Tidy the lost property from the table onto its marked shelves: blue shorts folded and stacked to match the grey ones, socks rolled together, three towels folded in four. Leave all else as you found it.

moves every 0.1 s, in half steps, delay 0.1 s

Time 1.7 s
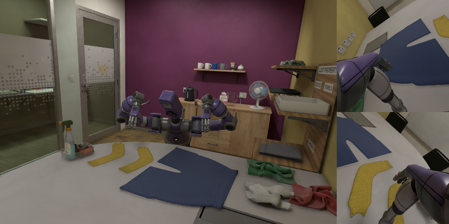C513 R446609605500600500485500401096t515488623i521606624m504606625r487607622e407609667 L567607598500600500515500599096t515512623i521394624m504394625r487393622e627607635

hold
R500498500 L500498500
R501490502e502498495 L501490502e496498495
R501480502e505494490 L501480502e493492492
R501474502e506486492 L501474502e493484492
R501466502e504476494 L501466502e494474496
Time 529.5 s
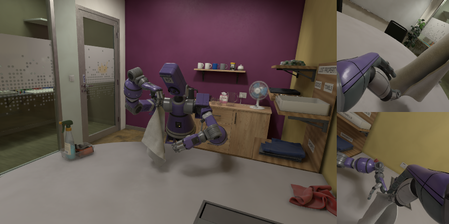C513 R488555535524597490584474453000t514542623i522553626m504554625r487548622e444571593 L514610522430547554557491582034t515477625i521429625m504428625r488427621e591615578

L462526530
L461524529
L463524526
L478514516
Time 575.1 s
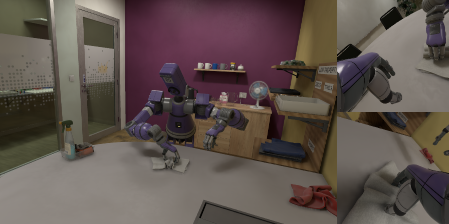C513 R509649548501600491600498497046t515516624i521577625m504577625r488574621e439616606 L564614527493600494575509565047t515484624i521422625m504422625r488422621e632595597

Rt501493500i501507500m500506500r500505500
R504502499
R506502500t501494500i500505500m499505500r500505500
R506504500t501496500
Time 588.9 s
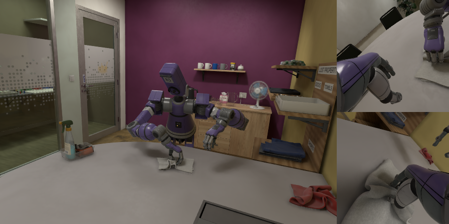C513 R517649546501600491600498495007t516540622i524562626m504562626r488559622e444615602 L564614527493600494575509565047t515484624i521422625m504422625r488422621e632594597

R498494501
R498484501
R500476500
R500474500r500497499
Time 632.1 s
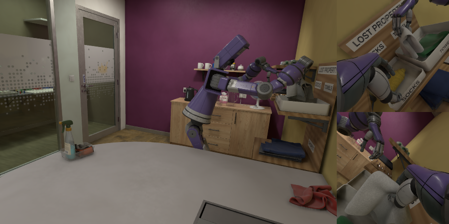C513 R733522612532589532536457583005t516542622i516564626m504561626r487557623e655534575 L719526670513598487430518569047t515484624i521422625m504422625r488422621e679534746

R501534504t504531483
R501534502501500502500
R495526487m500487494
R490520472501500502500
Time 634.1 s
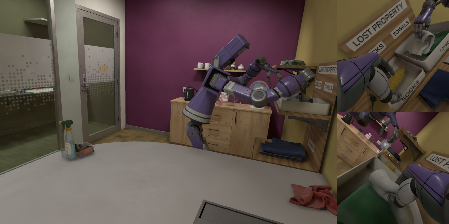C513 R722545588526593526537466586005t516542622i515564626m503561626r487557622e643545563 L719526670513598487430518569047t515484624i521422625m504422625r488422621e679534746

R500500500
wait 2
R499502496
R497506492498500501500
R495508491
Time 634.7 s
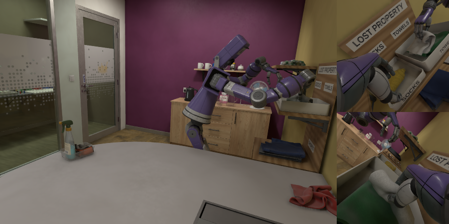C513 R722545587526593525537466587005t516542622i515564626m503561626r487557622e643546562 L719526670513598487430518569047t515484624i521422625m504422625r488422621e679534746

R495508491496500501500
R497508491
R497508492496500501500t504530483i504474490
R498508494497502503500t503526487i505477492m501490496
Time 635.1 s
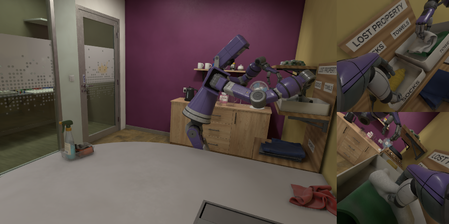C513 R721547585526594523537468587005t516542622i515564626m503561626r487556622e642546562 L719526670513598487430518569047t515484624i521422625m504422625r488422621e679534746

R498506494495502504500t502523489i505479493
R499504496492500503500t501517493i504483495m501493497
R499502496492500503500t498514495i500485495m501494497r501498500
R497502497492500503500t497511496i500487496m501495498r500499500
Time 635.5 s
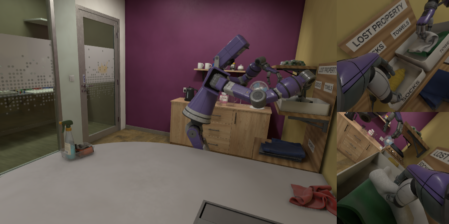C513 R721548584524595520538472588006t520541623i521563626m504560626r487556622e641545561 L719526670513598487430518569047t515484624i521422625m504422625r488422621e679534746

R497502497494500502500t496502499i500492498m500497499r500502500
R499502498494500502500t495493501i500498499m500501500r500507499
R499502498494500502500i500497499m500500499r500505499
R499502496492500503500t495491500i500501499m500504499r500507500
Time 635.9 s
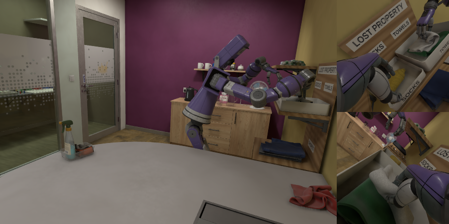C513 R720549583522596515539477589010t519536624i521563626m504561626r487558622e642544561 L719526670513598487430518569047t515484624i521422625m504422625r488422621e679534746

R498502494492500503500t496496500i500499499m500502499r500502500
R499500496493498505500t497492500i500505499m500506500r500506500
R499500496495498504500t498496500i500503499m500502500r500503500
R499498496494500502500t500494500i499508500m500505501r500506500
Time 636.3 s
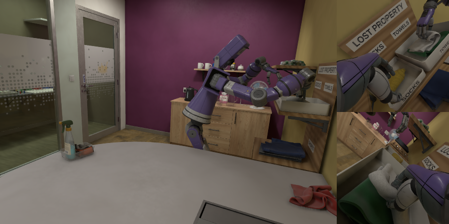C513 R720549582519598510539483591021t514528624i521564625m504564625r487564621e642543561 L718526670513598487430518569047t515484624i521422625m504422625r488422621e679534746

R499500496492502503500t501499500i500503500m500502500r500503500
R499500496492500503500t502497500i500504501m500505500r500505500
R499500496494500502500t501500500i500501501m500502500r500502500
R499498496494500502500t501496500i500504500m500505500r500505500
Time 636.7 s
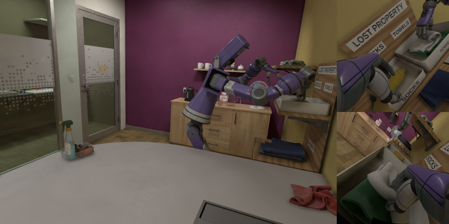C513 R720549581518598506539488591031t514523624i521570625m504569625r487569621e643541561 L718526670513598487430518569047t515484624i521422625m504422625r488422621e679534746

R499498496492500503500t500499500i500501500m500501500r500501500
R499500496492500503500t500495500i500505500m500505500r500505500
R499500496494500502500t500499500i500501500m500501500r500501500
R499500496494500502500t500494500i500505500m500506500r500506500
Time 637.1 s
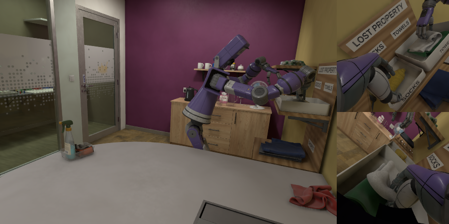C513 R719549580516599501539493592037t515521624i521573625m504573625r487573621e643540562 L719526670513598487430518569047t515484624i521422625m504422625r488422621e679534746

R499500496t500499500i500501500m500501500r500501500
R497498497496500501500t500494500i500506500m500506500r500506500
R496498495t500499500i500501500m500501500r500501500
R498498494496500501500t500494500i500506500m500506500r500506500
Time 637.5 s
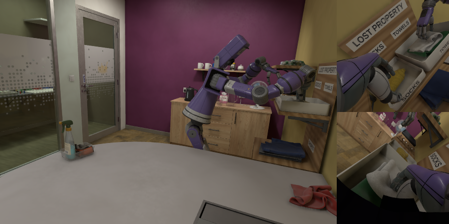C513 R719549579515599498539496592045t515517624i521577626m504577625r487577622e644539561 L719526670513598487430518569047t515484624i521422625m504422625r488422621e679534746

Rt500499500i500501500m500501500r500501500
R499500496497500503500t500494500i500506500m500506500r500506500
R499500496t500499500i500501500m500501500r500501500
R499498496498500501500t500494500i500506500m500506500r500506500
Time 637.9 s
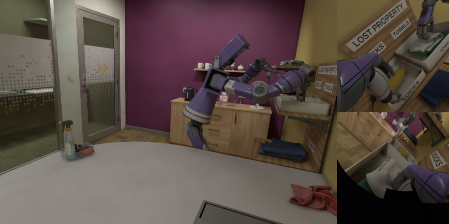C513 R718549578513599495540499592053t515513624i521581626m504581625r487582622e644538561 L719526670513598487430518569047t515484624i521422625m504422625r488422621e679534746

R499498496496500501500t500499500i500501500m500501500r500501500
R498498494496500501500t500493500i500506500m500506500r500506500
R499498496496500501500t501498500i500501500m500501500r500501500
R499500496t501493500i500506500m500506500r501506500
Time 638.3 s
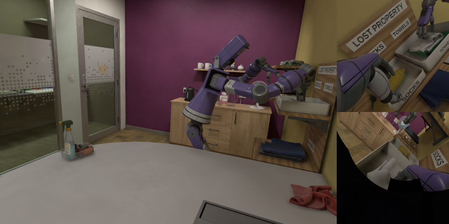C513 R718548577512599493539501592062t514508625i521586626m504586625r487586622e644537561 L719526670513598487430518569047t515484624i521422625m504422625r488422621e679534746

R499500496498500501500
R499500496498500501500t500496500r500504500
hold
hold
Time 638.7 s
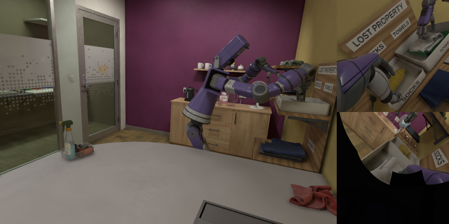C513 R718548576512599492539503592074t515502625i521591626m504591625r488592622e644537561 L719526670513598487430518569047t515484624i521422625m504422625r488422621e679534746

R499484503501500497500
R499466503504502494500
R497458503506504494500
R497458503507504495500
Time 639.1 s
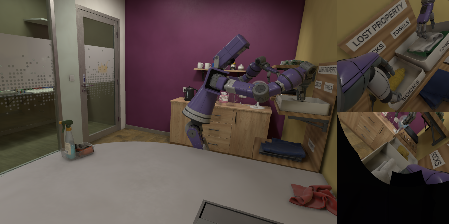C513 R718545577514599493540501592075t515501625i521592626m504591625r487592622e644536561 L719526670513598487430518569047t515484624i521422625m504422625r488422621e679534746

R499458503507502495500
R496458501506504494500t500502500i500498500m500497500r500497500
R483456495507512491500t500503500i500499500m500499500r500496500
R468452488511520490500t500514500i500493500m500496499r500495500
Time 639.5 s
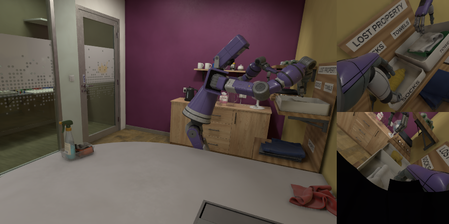C513 R717536577517598497542495590074t515502625i521591626m504591625r487592622e644533561 L719526670513598487430518569047t515484624i521422625m504422625r488422621e679534746

R460450484513524489500t500503500i500497500m500496500
R461452486513522489500t500503500i500494500m500495500r500495500
R463452485513522489500t500503500i500496500m500495501r500495500
R466454487513522489500t500503500m500495500r500495500e460502472
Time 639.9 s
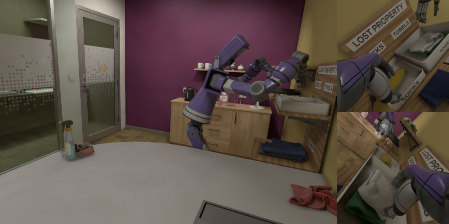C513 R710525575526597502555484582062t515509625i521586626m504586625r487586622e637534555 L718526670513598487430518569047t515484624i521422625m504422625r488422621e679534746

R478470491508514493500t500503500i500496500m500496500
Rt500505500r500498500
R500500500t501514498i500492499m500496499
Rt500500499i500499500m500499500
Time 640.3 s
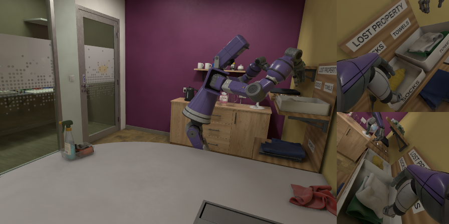C513 R705518573531595504563476574053t515513625i521581626m504581625r487581622e631534551 L718526670513598487430518569047t515484624i521422625m504422625r488422621e679534746

R497504497500502500500t500496500i500501500
R479514476500510500500
R458526453503520501500m500501500
R447532440503526501500
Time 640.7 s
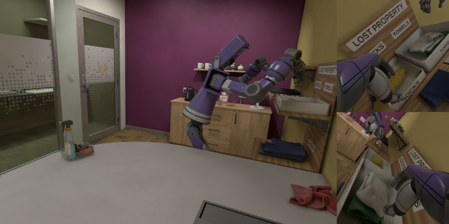C513 R704520571531595503565476572051t515514624i521580625m504580625r487581622e629536550 L719526670513598487430518569047t515484624i521422625m504422625r488422621e679534746

R447532440503526501500
R448532442503524501500
R448534442501526502500
R446534443501526502500
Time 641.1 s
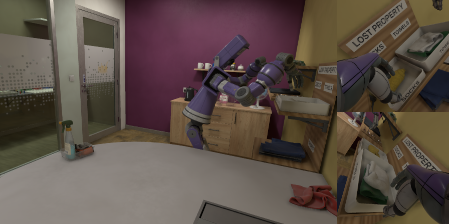C513 R692527559531595500577475558052t515513624i521580625m504580625r487581622e611540543 L718526670513598487430518569047t515484624i521422625m504422625r488422621e679534746

R446532443501524502500
R448532442501524502500
R452536447501524502500
R457552451503526503500
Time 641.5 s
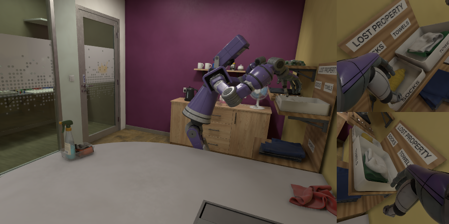C513 R681533546530595494587475543052t515513624i521580625m504580625r487581622e591541540 L718526670513598487430518569047t515484624i521422625m504422625r488422621e679534746

R463566456504528505500
R466574457504528505500
R466578459503526503500
R467576461503526503500
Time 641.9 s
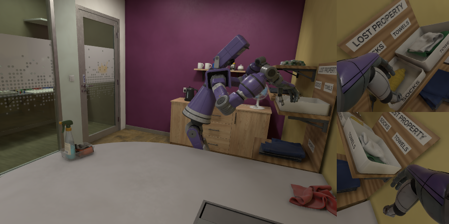C513 R672546536527596491594475524052t515513624i521580625m504580625r487581622e586556545 L719526670513598487430518569047t515484624i521422625m504422625r488422621e679534746

R467576461503526503500
R469574460503526503500
R469576460504528505500
R467574461503526503500
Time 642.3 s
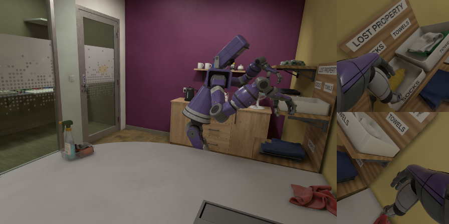C513 R665562528524596489597476504052t515513624i521580625m504580625r487581622e580570553 L719526670513598487430518569047t515484624i521422625m504422625r488422621e679534746

R467574461503526503500
R467574461503526503500
R470572462503526503500
R477574464503526501500
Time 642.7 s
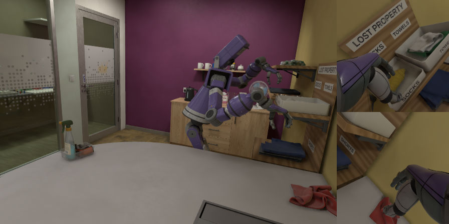C513 R657578519520597487596478485052t515513624i521580625m504580625r487581622e575578561 L718526670513598487430518569047t515484624i521422625m504422625r488422621e679534746

R484576466503524501500e497530535
R487576469503522503500e503528533
R489574470501522502500
R489576468501524502500
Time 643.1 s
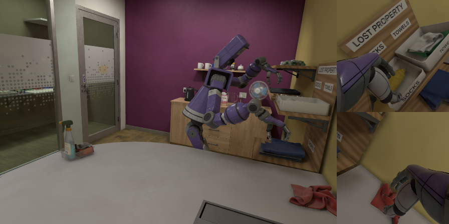C513 R653594511516598487592480467052t515513624i521580625m504580625r487581622e574584568 L718526670513598487430518569047t515484624i521422625m504422625r488422621e679534746

R487576469503524501500
R487574469503522501500
R489570470503522501500
R494544483
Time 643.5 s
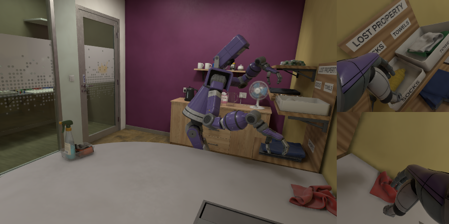C513 R650610505513598486585482451052t515513624i521580625m504580625r487581622e575589574 L719526670513598487430518569047t515484624i521422625m504422625r488422621e679534746

R498516494
hold
hold
R500500500
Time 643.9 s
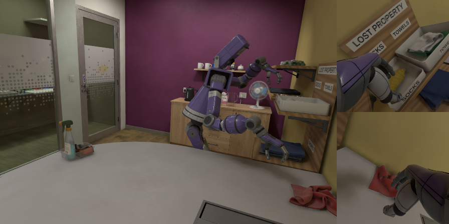C513 R649616502512598486583482447052t515513624i521580625m504580625r487581622e576590575 L718526670513598487430518569047t515484624i521422625m504422625r488422621e679534746

R500506500 L500498500
R498514501501502502500e489506493 L500496500e509504495
R498522501e481510488 Le516510492
R498530501e481518488 Le520516491
R499526498e485522488 Le521512488
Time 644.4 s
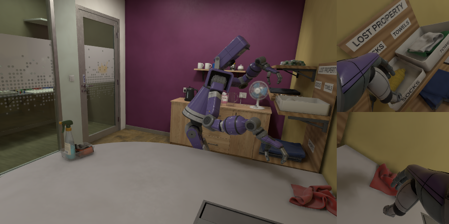C513 R648620502510599487582484446052t515513624i521580625m504580625r487581622e574591574 L719527670512598487430518569047t515484624i521422625m504422625r488422621e681535745

R498536501e486526490 Le523516486
R500536500500500500500e488528489 Le522516484
R502536499e488528489 Le520514484
R502538499e488530489 Le520516484
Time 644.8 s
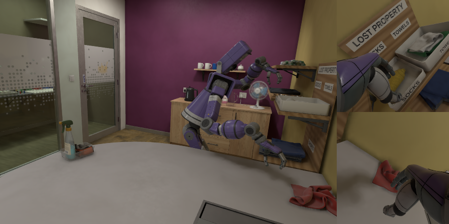C513 R648627502510599486582484446052t515513624i521580625m504580625r487581622e571596572 L719526670513598487430518569047t515484624i521422625m504422625r488422621e685538742

R502536499e488528491 L498498501e517514483
R502530499e491526493 L498500501e514512485
R500528500499500498500e489522493 L500502500e511510488
R500524500e489516493 Le507510491
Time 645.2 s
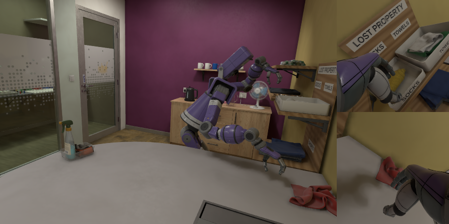C513 R649635502511599486582484446052t515513624i521580625m504580625r487581622e569602570 L718526670513598487430518569047t515484624i521422625m504422625r488422621e689542739

R502518499e492508494
R502510499e494502494 L502502499
Re494498496 L502502499
L500502500
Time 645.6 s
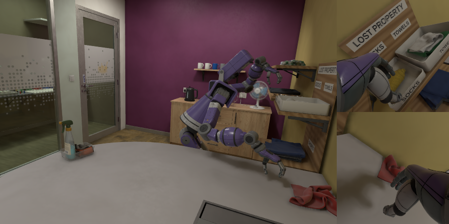C513 R649638502511598486582483446052t515513624i521580625m504580625r487581622e567605568 L718526670513598487430518569047t515484624i521422625m504422625r488422621e690543737

hold
R500502500
hold
R502502495497500497500t500503500i500497500m500497500r500497500
R509504478490498489500t500505500m500499500
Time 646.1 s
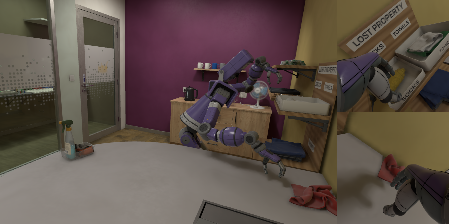C513 R649639502511598486582483446052t515513624i521580625m504580625r487581622e566604568 L718526670513598487430518569047t515484624i521422625m504422625r488422621e690543737

R515506459484498480500t500513498i500493499m500497499r500495500
R519508451481498477500t500504500i500497500m500496500
R521508450479496478500t500507499i500495500r500495500
R521508450479496476500t501517496i500489498m500493499r500496500
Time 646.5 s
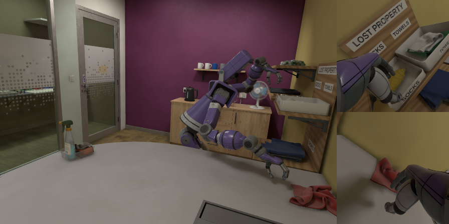C513 R652639494523594477580468449038t515522624i521574625m504577625r487576622e568606568 L718526670513598487430518569047t515484624i521422625m504422625r488422621e690543737

R520508448479498476500t500502500i500496500m500497500r500495500
R518508449479498476500t499498501i500498500m500496500r500496500e527500486
R517510452482498479500t499495502m500501501
R514514461489500487500t500505500i500497500m500499500
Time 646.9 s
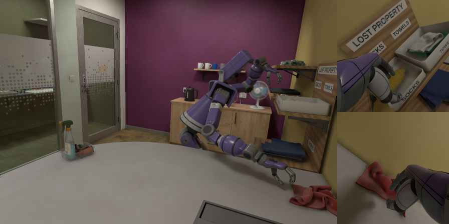C513 R657641483540584464574447458027t515527623i521568625m504572625r487571622e573606566 L718526670513598487430518569047t515484624i521422625m504422625r488422621e690543737

R512518473t500499500i500500501m500498500
R511520477t500502500i500499500
R509518478t500496501i500502500
R509518478
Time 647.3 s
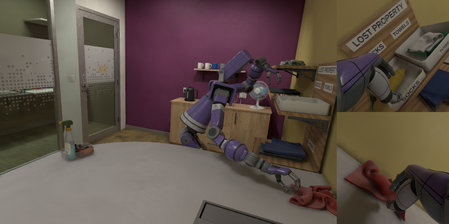C513 R660644476545580460571441461026t515528624i521568625m504570625r487570622e583608565 L718526670513598487430518569047t515484624i521422625m504422625r488422621e690543737

R508518480
R506510487
Rt500499500
R500500500
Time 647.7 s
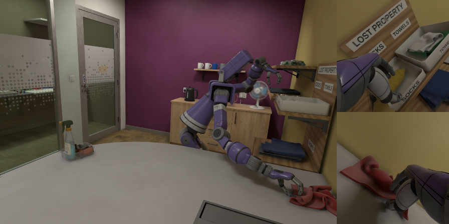C513 R662647472545580460571441461028t515525625i521569625m504569625r487569622e590608563 L719526670513598487430518569047t515484624i521422625m504422625r488422621e690543737

hold
hold
hold
R501502496499500498500
R503502490497500497500
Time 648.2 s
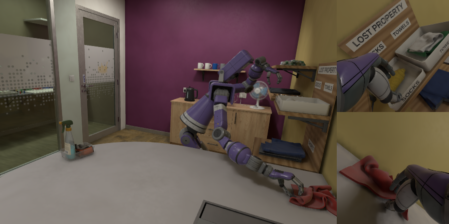C513 R662647472544580460571441461029t515525624i521569625m504569625r487569622e590608563 L718526670513598487430518569047t515484624i521422625m504422625r488422621e690543737

R506504487497500497500
R506504487499500496500
R509504490
R514502493t500498500
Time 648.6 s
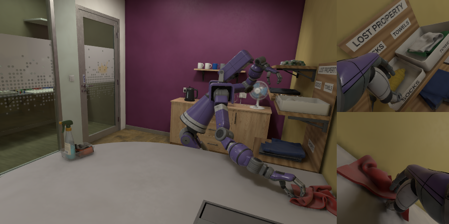C513 R663648469547578459569438462028t515526624i521569625m504569625r487569622e595608562 L718526670513598487430518569047t515484624i521422625m504422625r488422621e690543737

R515502495
R515502495t500497500
R517502494
R517502494t500497501
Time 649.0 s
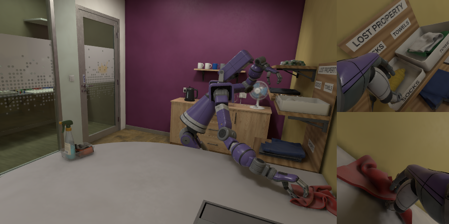C513 R666648468547578459569438462028t515526624i521569625m504569625r487569622e599606561 L718526670513598487430518569047t515484624i521422625m504422625r488422621e690543737

R515502495t500498501r500498500
R516502497t501503500i500498500m500499500r500495500
R514502504t501508498i500495499m500498499r500495500
R515502512t501506499m500498500r500496500
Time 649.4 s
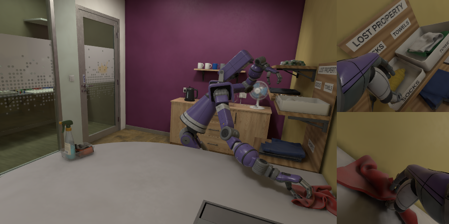C513 R669648467547578459569439462025t515528624i521568625m504569625r487566622e602605559 L718526670513598487430518569047t515484624i521422625m504422625r488422621e690543737

R512498515t500502500i500498500
R510498518t500498501r500498500
R510500518m500499500r500498500
R513500519r500498500
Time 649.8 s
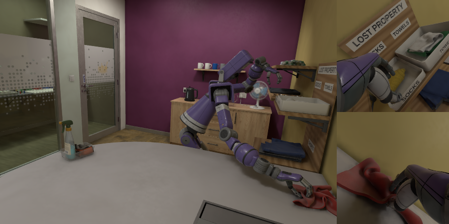C513 R672648470547578459569439462020t515531624i521565625m504567625r487563622e601607561 L718526670513598487430518569047t515484624i521422625m504422625r488422621e690543737

R511498519m500499500
R511500519t500499500r500499500
R510500518
R511498519
